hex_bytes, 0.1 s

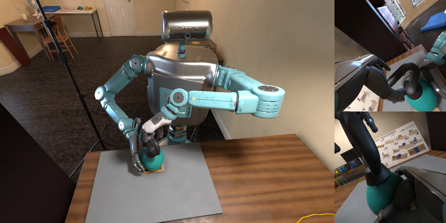R -71 681 414, 87 41 -27, -30 0 -95, 96, tips 15 -33 110, 21 126 111, 4 126 112. L -62 522 398, -10 99 -6, 85 12 51, 53, tips 15 0 124, 15 -93 127, 7 -43 74. Base. Camera 1566, 1 67 74, 100 -1 0

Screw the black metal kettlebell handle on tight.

7FA80080380080080000080080E80B8007EA8178007E181879C79D7F18F17F68017C0800800800800800800800800800800800800
